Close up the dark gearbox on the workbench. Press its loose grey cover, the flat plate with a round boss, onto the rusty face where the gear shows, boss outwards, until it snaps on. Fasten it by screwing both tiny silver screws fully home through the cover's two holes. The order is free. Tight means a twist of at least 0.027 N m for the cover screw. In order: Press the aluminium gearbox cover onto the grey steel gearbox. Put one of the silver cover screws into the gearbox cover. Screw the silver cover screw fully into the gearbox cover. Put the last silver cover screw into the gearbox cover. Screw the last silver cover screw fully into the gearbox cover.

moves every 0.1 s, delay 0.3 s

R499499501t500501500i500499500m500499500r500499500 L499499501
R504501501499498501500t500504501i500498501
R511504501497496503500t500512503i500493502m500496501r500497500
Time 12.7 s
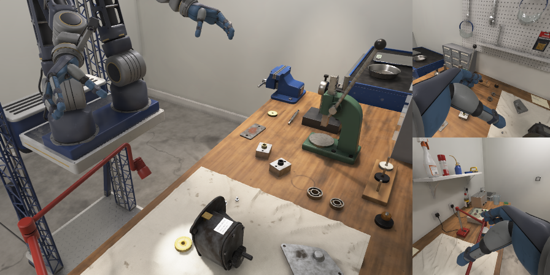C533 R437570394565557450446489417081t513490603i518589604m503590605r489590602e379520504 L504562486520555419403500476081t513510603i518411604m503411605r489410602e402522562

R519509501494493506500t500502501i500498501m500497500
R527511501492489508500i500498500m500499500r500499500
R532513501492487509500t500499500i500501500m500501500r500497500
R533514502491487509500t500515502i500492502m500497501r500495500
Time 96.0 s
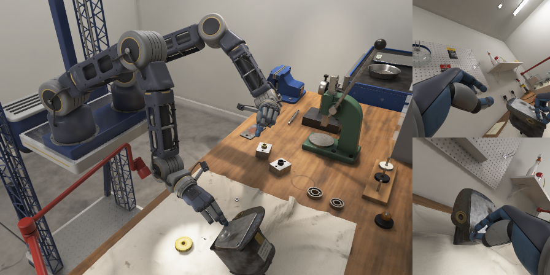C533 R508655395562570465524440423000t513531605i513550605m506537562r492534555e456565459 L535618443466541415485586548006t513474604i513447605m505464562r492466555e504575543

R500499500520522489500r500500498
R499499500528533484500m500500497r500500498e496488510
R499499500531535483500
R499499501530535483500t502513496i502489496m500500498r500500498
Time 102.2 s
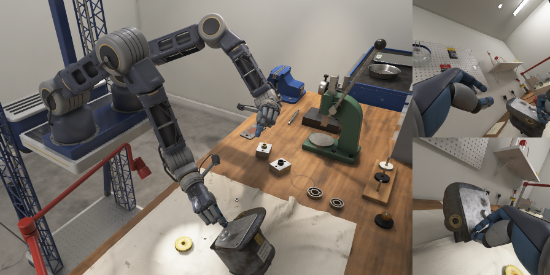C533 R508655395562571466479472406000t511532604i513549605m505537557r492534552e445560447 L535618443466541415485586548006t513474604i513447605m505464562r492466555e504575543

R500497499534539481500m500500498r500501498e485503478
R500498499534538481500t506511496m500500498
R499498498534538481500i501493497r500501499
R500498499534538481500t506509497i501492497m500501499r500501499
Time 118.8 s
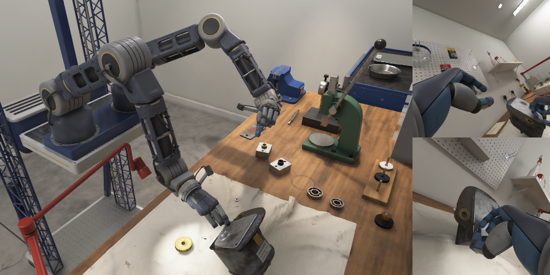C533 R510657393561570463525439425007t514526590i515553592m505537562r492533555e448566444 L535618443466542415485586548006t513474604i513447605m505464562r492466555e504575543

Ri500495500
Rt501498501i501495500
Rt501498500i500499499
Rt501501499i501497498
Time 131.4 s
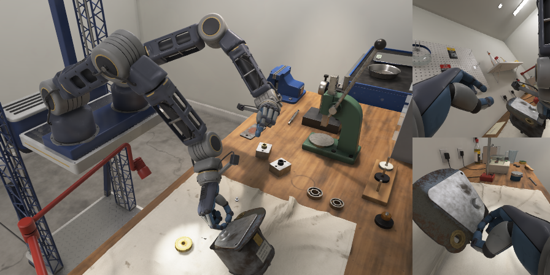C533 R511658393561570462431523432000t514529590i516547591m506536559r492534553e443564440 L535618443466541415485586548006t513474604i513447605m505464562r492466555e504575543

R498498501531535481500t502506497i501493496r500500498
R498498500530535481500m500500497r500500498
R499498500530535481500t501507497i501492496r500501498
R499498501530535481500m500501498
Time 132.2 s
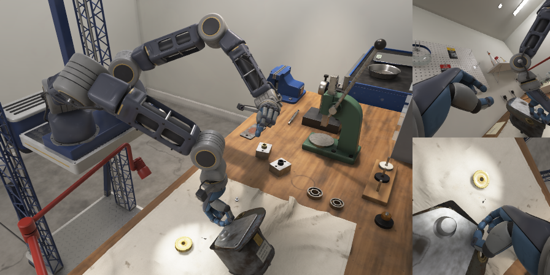C533 R511657394560570462457569558000t515530589i515548592m506537553r492535548e424574417 L535618443466542415485586548006t513474604i513447605m505464562r492466555e504575543

Rt500495500
Rt500498500
Ri499502500
Rm500500504r500500503
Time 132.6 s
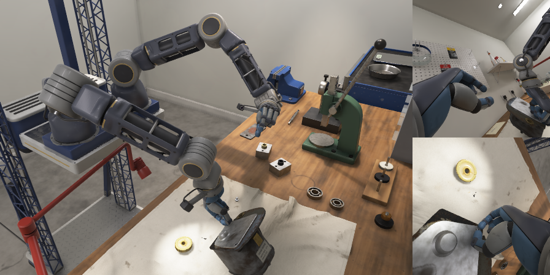C533 R511657394560570462469565570003t515528589i515550592m506536554r492534549e421575416 L535618443466542415485586548006t513474604i513447605m505464562r492466555e504575543

R499499501498497502500t500500501i500502500m500500505r500500504
R499499501487485508500t500499501i500501500m500500505r500500505
R499499501476472515500m499500504r500500504
R499499502471466518500m499500503
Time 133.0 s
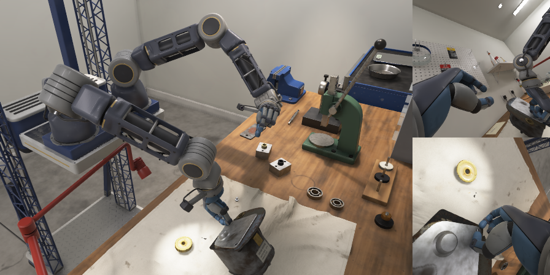C533 R511657394560570462467565568005t514527590i515552592m506536557r492534551e422575416 L535618443466542415485586548006t513474604i513447605m505464562r492466555e504575543

R498499501470465519500
R498499500469465519500
R499499500469466519500
R499499500470466519500
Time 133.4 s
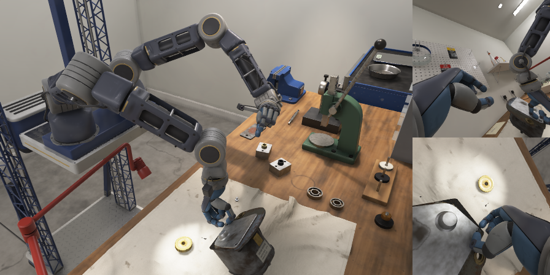C533 R511658394561570463429569515006t514526590i515553591m505536561r492534555e432569425 L534618443466542415485586548006t513474604i513447605m505464562r492466555e504575543

R499499500470466519500
R499499500470465518500
R499499500470465518500e512498517
R499498499470465519500
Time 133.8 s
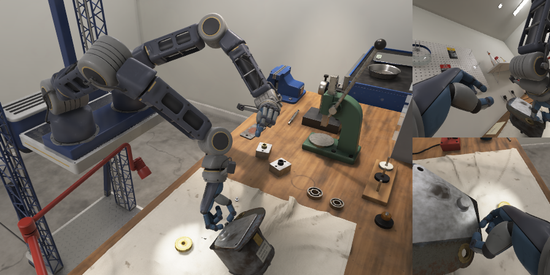C533 R510658393560571462423537448006t514526590i515553591m505536562r492534555e441564437 L535618443466542415485586548006t513474604i513447605m505464562r492466555e504575543

R499498499470465519500
R500498500470465518500
R500499500470465518500
R501499500470465518500
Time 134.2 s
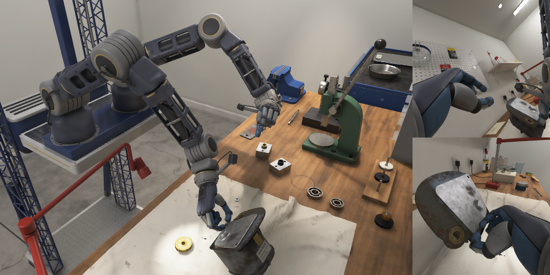C533 R510657393560571462460485409006t514526590i515553591m505536562r492534555e445563444 L535618443466541415485586548006t513474604i513447605m505464562r492466555e504575543

R501499500472467517500
R500499501483480511500
R500499501494493503500
hold
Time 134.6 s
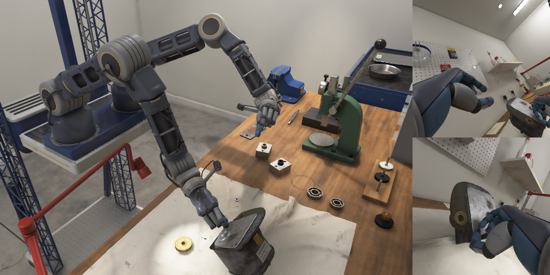C533 R511657393560571462517442420006t514526590i515553591m505536562r492534555e448566444 L535618443466542415485586548006t513474604i513447605m505464562r492466555e504575543

R499499500t500505500i500495500
hold
hold
R500499500t500498500i501495500
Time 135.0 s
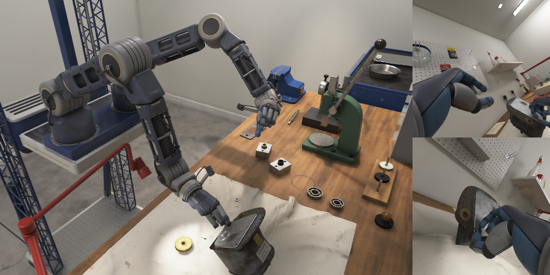C533 R511657393560570462524439425005t514526590i515553592m505536562r492534555e448567444 L535618443466542415485586548006t513474604i513447605m505464562r492466555e504575543

Ri500497500
Rt501502498i501498498
Rt501507497i501496497m500500498r500500498
Rm501500497
R499499501502502499500t500505499i500496499r500500497
R499499500513515492500m500500497
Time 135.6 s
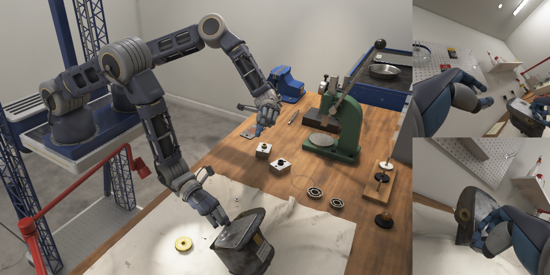C533 R511657393560570462523439424002t515527590i516548591m505536562r492534555e448567444 L535618443466542415485586548006t513474604i513447605m505464562r492466555e504575543

R499499500525529484500m500500497r500500498e497496499
R499499501530535481500t501505498i501495498r500500498
R499500501531537481500t501506497i501495497m500500497r500500498
R499500501531537480500i501494496r500500498
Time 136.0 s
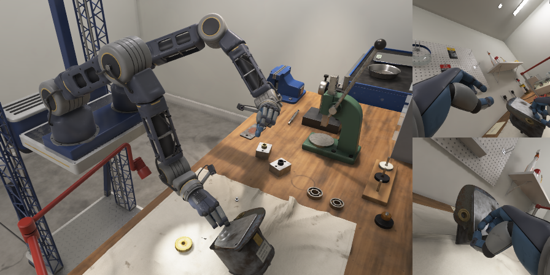C533 R511658393560570462506449414001t514529590i515548592m505536558r492534552e447566444 L535618443466541415485586548006t513474604i513447605m505464562r492466555e504575543

R499500501531537480500t501507497i502493496m500500498r500500498
R499499501532536480500m500501498r500501498e488501484
R499499501532536480500
R500499500531536481500i500493495r500501499
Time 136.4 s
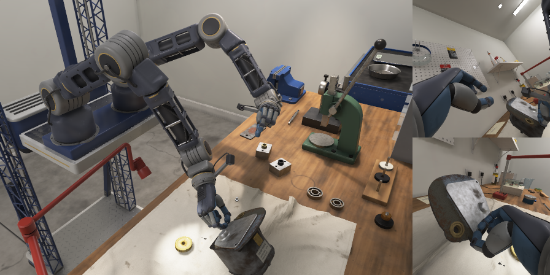C533 R511658393560570462448498414000t515529590i515548592m505536555r492534550e445564443 L535618443466541415485586548006t513474604i513447605m505464562r492466555e504575543

R500499500529534482500t501508496i500492495m500501499r500501499
R499498500519521488500
R499499500507507496500
hold
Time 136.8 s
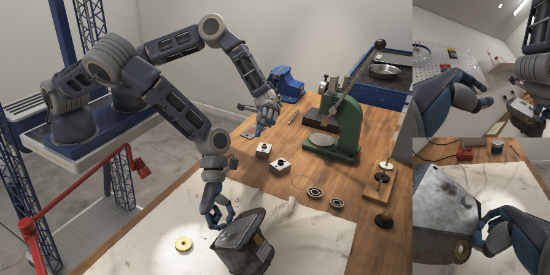C533 R511658394560570462421548463001t515529590i516548592m505537553r492535548e439566434 L535618443466542415485586548006t513474604i513447605m505464562r492466555e504575543

hold
Rt501504498i501496498m500500501r500500501
Rt500497500i500504500m500500502r500500502
Rt499496500i501505500r500499502
Rt496497500i504504500m500500502r500499502
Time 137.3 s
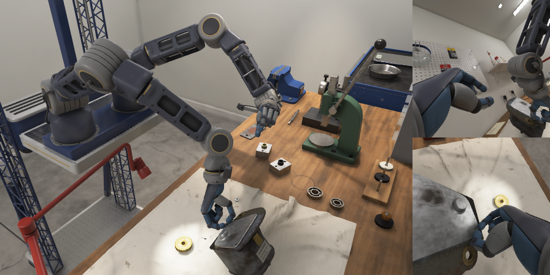C533 R511658394560570462420557479001t515529590i515548592m505538553r492535548e437566432 L535618443466542415485586548006t513474604i513447605m505464562r492466555e504575543

Rt493499500i507500500m500500502r500499502
Rt491502500i508497500
Rt494504500i505496500m500500502
Rt499506499i500494499r500500501
Rt505509498i496491497
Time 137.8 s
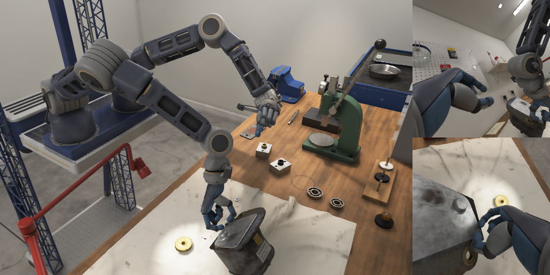C533 R511658393560570462420557479006t510526590i521551592m505538555r492534550e437566432 L535618443466542415485586548006t513474604i513447605m505464562r492466555e504575543

Rt508510497i494489496r500500501
Rt508507498i495493497m500500501
R499499500r500500501
Rt508507496i496493495
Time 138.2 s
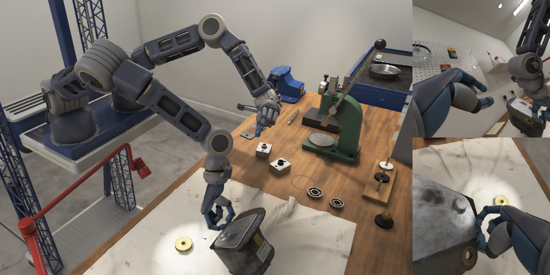C533 R511658394560570462420557479000t507531590i522545591m505538557r492534552e438566432 L535618443466542415485586548006t513474604i513447605m505464562r492466555e504575543

Ri499493495
Rt506508495
Ri497493495
Rt506508496
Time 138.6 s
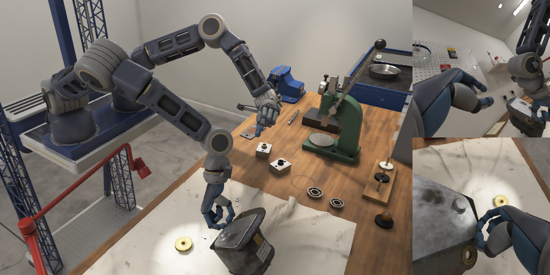C533 R511658394560570463420557479000t511531590i520545592m505538558r492534552e437566432 L535618443466542415485586548006t513474604i513447605m505464562r492466555e504575543

Rt506509495
hold
Rt503498500i497502500
Rt503496500i497505500
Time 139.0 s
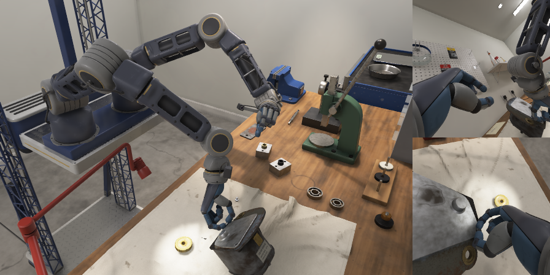C533 R511658394560570462420557479000t512530590i518546592m505538558r492534553e438566432 L535618443466541415485586548006t513474604i513447605m505464562r492466555e504575543

Rt502495500i497506499
Rt499496500i501504499
Rt494499500i505502500
Rt490501501i508499501
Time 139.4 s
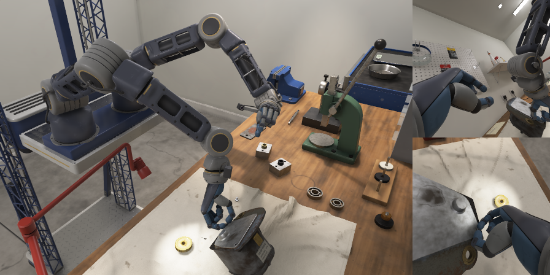C533 R511658393560570462421557479002t515528590i516548592m505538558r492534553e438566432 L535618443466542415485586548006t513474604i513447605m505464562r492466555e504575543

Rt491503500i507498501
Rt496505500i503496500
Rt503508498i498493498
Rt507510497i495490496
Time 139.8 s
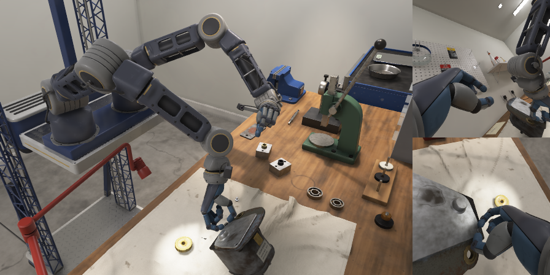C533 R511658393560570462420557479005t509527590i521550592m505538558r492534553e437566432 L535618443466542415485586548006t513474604i513447605m505464562r492466555e504575543

Rt508508498
Rt507506498
Ri496493496
Rt506506497
